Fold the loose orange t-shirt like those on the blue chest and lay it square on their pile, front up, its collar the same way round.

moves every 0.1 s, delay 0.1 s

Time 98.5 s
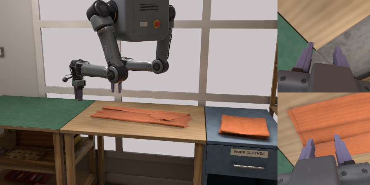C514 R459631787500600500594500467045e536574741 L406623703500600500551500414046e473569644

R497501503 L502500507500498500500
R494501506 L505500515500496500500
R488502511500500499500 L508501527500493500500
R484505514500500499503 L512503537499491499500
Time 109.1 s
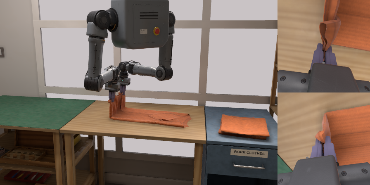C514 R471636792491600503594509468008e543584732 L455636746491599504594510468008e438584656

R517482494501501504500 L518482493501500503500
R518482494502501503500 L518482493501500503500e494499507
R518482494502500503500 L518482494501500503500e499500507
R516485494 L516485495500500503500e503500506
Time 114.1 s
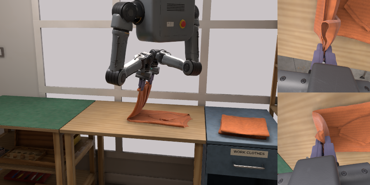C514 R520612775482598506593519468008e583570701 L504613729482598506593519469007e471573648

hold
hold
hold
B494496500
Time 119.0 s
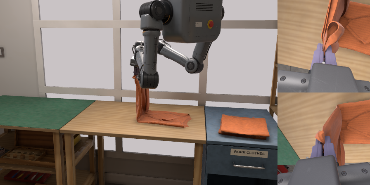C514 R511591779477597508592524469008e590571721 L496591732486592536594524476007e515574629

R492505502 L492505503
R495503502 L495503501499500500500
R498502501 L498501501
hold
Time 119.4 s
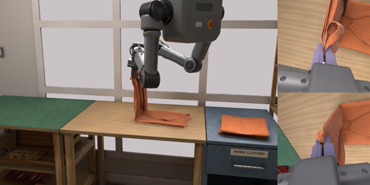C514 R508592780477597508592524469008e588570723 L492593733486593535594523475007e517574631

R500500500
hold
hold
hold
hold
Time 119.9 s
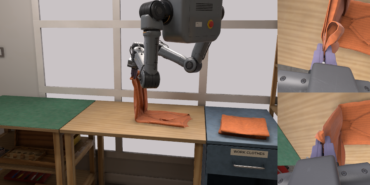C514 R508593780477597508592524469008e588570723 L492593734486593535594523475007e517574632

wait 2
R499500500 L498500499
R496500500 L496500499 B499498500
R493500499 L494500499 B497495500
R492500499 L492500499 B495492500
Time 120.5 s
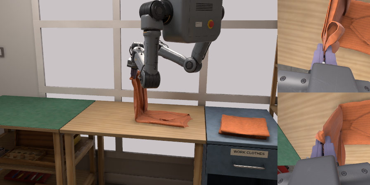C514 R508593780477597508592524469008e588570724 L492593733486593535594523475007e518574632

R490500499 L490500499 B494490500
R487500499 L488500499 B494489500
R486499499 L487500499 B493489500
R487499498 L486500498 B493488500
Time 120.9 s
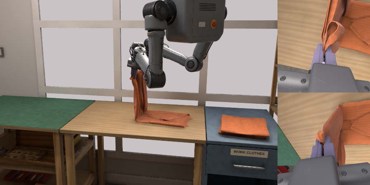C514 R508593780477597508592524469008e590569726 L492593734486593535594523475007e525574634

R487500498 L486500498 B493488499
R488501499 L487499499 B493489499
R488499499 L488499499500499501500 B494491500
R491500498 L491500498 B495492500
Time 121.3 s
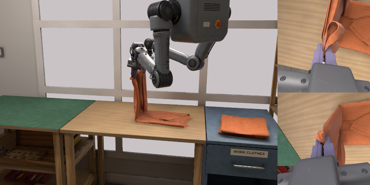C514 R508593780477597508592524468008e593567729 L492593734487593535594523475007e534574638

R493500499 L493500498 B497494500
R497500500 L497500500 B498497500
hold
hold
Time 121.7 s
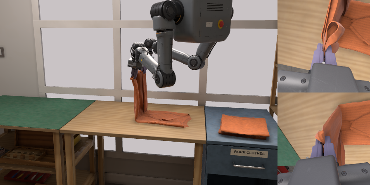C514 R508593780477597508592524468008e595566731 L493593734486593535594524476007e537574639

hold
hold
R500500500
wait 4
R501501500 L501501500
R502503499 L502503499499500501500
R505507498500500501500 L505507498
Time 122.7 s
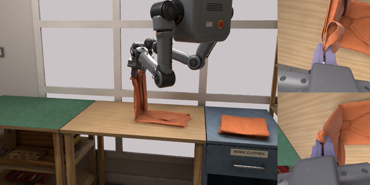C514 R508593780477597508592524468008e595566730 L492593734485593535594524476007e537574638

R507510497501500502500 L506510497499500502500
R510514497 L510514497498499502500
R512517496501500502500 L512517496497499503500
R515520495501500503500 L515519495497500504500
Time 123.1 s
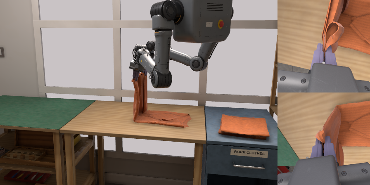C514 R511597779476597508591526469008e599568728 L496597733483593532594526476007e531574633

R518522493501500502500 L517521493496500504500
R518523493501500502500 L518522493496500503500
R518522494501500503500 L519522494496500503500
R519522494501500503500 L520523493496499504500
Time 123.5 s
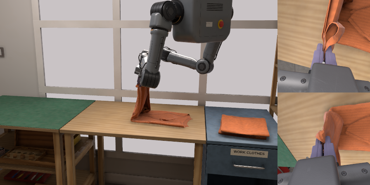C514 R519607776472595510590530469008e608572722 L503606730477594527592530474007e515572627

R520523494501500503500 L519523493497499504500
R519522493501500503500 L519522493497500504500
R520523492501500503500 L521522493497500504500
R521522493502500504500 L522522493498500505500
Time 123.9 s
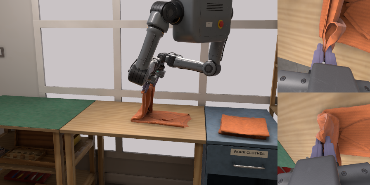C514 R527617773468594511589534470008e618574714 L511617727471593521590534474007e501568629

R522522493502500505500 L522522493499500505500
R523523492502500505500 L523522492499500505500
R523523491502500505500e520497478 L524522492499500505500
R523522492502500505500e518496479 L524522492499500506500
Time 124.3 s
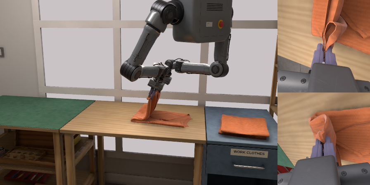C514 R537627770461591514586541471007e627574704 L521627724463591519587541473007e492564639

R523521492502500505500e516495480 L524522491499500506500
R523521492501500505500e515495481 L523521491499500505500
R523521492501500506500e515495484 L523520491499500505500
R522519492502500506500e515495486 L523519492500500506500
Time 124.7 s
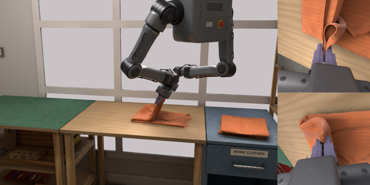C514 R547636767455588516583548472007e635572695 L531637720455587518583549473007e492563651

R522519492502500505500 L522518493501500506500
R521518492502500506500 L521518493501500506500
R521517493502500506500 L521517493501500506500
R521517493502500506500 L522516493502500505500
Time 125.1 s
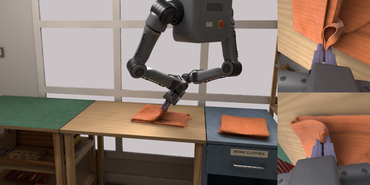C514 R557645763447583518578556473007e641569690 L541645717446582519578557474007e500564662

R520516494503500506500 L521516493502500505500
R520516493503500506500 L520516492502500506500
R520515493502500507500 L520515492502500506500
R518513493501500506500 L518513493502500505500
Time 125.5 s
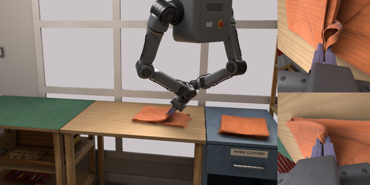C514 R566652760439577521573564476007e647567687 L550652714439577521573564475007e512566668

R515511495502500505500 L515511494501500505500
R511509496502500504500 L512509496501500504500
R510507496501500503500 L510506497501500503500
R507504498 L506504498
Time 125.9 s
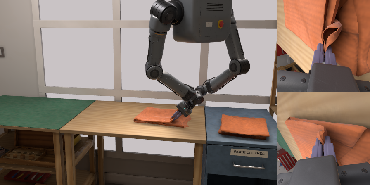C514 R573657758433571523567570477007e651566687 L557657712434571523567570477007e524568670

R504503499500500501500 L504502498500500501500
L501501499
hold
hold
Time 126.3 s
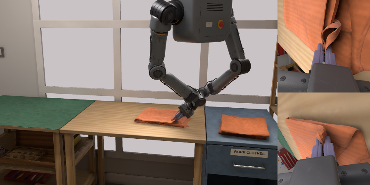C514 R575659757432570523566572478007e652566688 L559659711432570523566572477007e528568670

hold
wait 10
R502501499 L502501500
R503502499 L503502499
R505502499 L504502498
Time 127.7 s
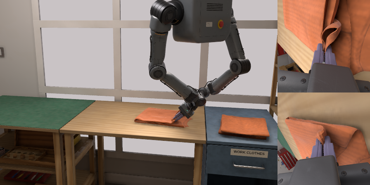C514 R575659757432570523566572478007e652566688 L560659711432570523566572477007e528568670

R504502499 L504502498
R504502498 L504502499
R504502499500500500507 L503502499500500500507
hold
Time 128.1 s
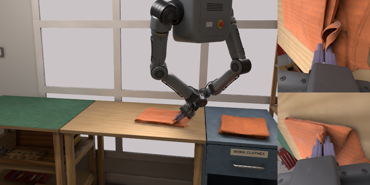C514 R577660756432570523566572478007e653566688 L561660710432570523566572477007e531568670

R500501500
L500500500
hold
hold
hold
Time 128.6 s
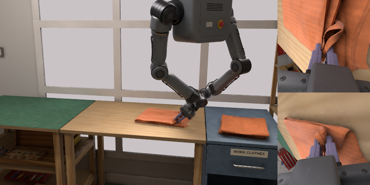C514 R577660756432570523566572478014e653566688 L561660710432570523566572477014e531568670

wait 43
R500499500500500500506 L500500500500500500506
L499499500
R498498501500500500513 L498498501500500500513
R497497501 L497497501
R497497501500500500507 L497497501500500500520
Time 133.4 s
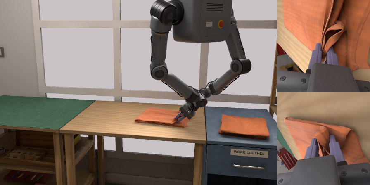C514 R577660757432570523566572478027e653566688 L561659710432570523566572477015e530568670

R498498500 L498497501
R498497501 L498497501
R497497501 L498497501
R498497500 L498498501
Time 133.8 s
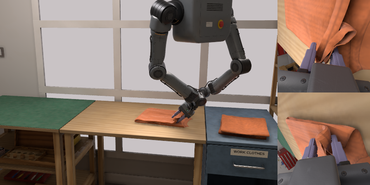C514 R576658757432570523566572478034e653566687 L560658711432570523566572477034e528568670

R503498499500500498500 L503499499500500498500
R509499497499500496500 L508499497499500496500
R515499494498500494500 L514498494498500494500
R519498494497500491503 L519497493497500492503
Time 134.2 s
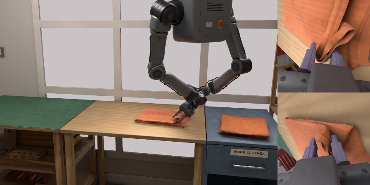C514 R578657756435573522569569477034e654565686 L562657710435573522569569477034e527568670

R517496494496500490500 L518497494496500490500
R513495496496500490508 L513495495496500490508
R507494497497500490500 L506494497497500490500
R503492498497500490507 L504492499497500490507
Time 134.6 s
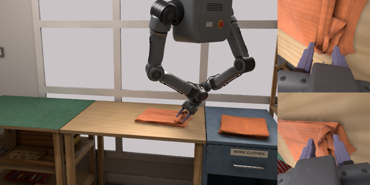C514 R585656754447583518578556474042e657563683 L569655707447583518578556473042e525569666

R502490499496500490500 L502490499496500490500
R502488500496500490506 L502488499496500490506
R502486500497500491500 L503487499497500491500
R502485499497500491506 L503485499497500491506
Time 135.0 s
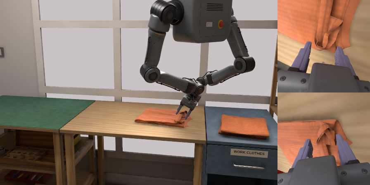C514 R586651753460591514586542471055e656562682 L570651707460591513586542471055e518570659

R503483499496500490500 L503483499497500490500
R502482499496500490503 L501483499497500491503
R501486499498500492500 L501486500497500493500
R502491500499500495500 L501490500498500495500
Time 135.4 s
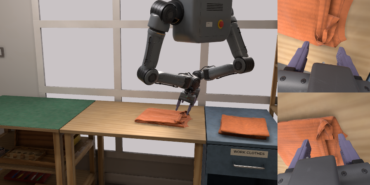C514 R587643753473596509591528469064e655563682 L571643707474596509591528469064e514572650

R502495500499500498500 L501495500
hold
hold
L500500500
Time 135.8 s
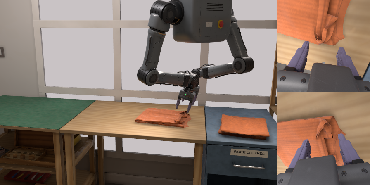C514 R587641753476597508592525469064e655563682 L571641707477597508592525469064e515572646

R499501500500500500496 L499500500500500500496
R497501501500500499500 L497501501500500499500
R494502502499500498485 L494502503499500498485
R489504503499500497500 L490504506499500497500
R485507504498500495474 L487507509499500496479
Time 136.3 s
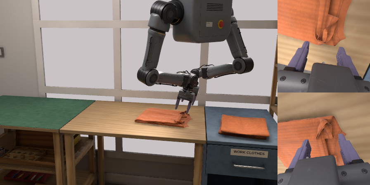C514 R586642753478597508592523469064e654564684 L570642707478597507592523469058e515572645

R485509504498500495500 L485509509498500495500
R485509504498500495488 L485509509498500494489
R486509503498500494500 L487510508498500494500
R486510504498500494489 L487511507498500495489
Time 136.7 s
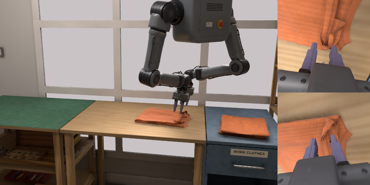C514 R580646755485599505594516468026e652568694 L564645711486599505594515468026e517573638

R488511504498500495500 L487511507499500495500
R488512504498500495495 L487511506499500495494
R488512503498500495500 L487512505498500495500
R489512504499500495500 L488513505498500494500
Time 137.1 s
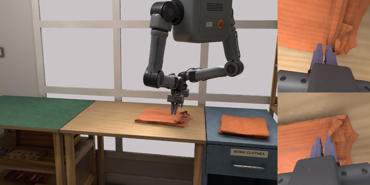C514 R574651756494600502595506468010e647571703 L558650714494600502594507468008e523574634

R491514503498500494500 L489515504498500494500
R493516503498500494500 L492516503498500495500
R495516502499500497500 L495517502499500497500
R499516500499500499503 L499517500500500499503
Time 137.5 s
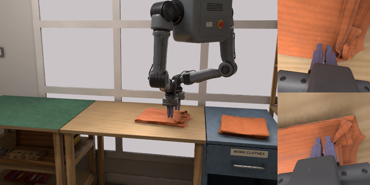C514 R569657758503600499595497468010e640574712 L553657716502600499595497468008e529574634

R500513499500500500503 L501514500500500500503
R499508500500500500503 L500509500500500500503
R500504500500500500503 L500504501500500500503
R500501500500500500495 L500501500500500500496
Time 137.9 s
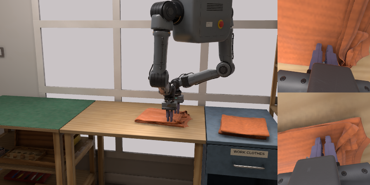C514 R569663758504600499595496468013e638574714 L553663716504600499595496468011e529574636

L500500500
R500500500
hold
hold
hold
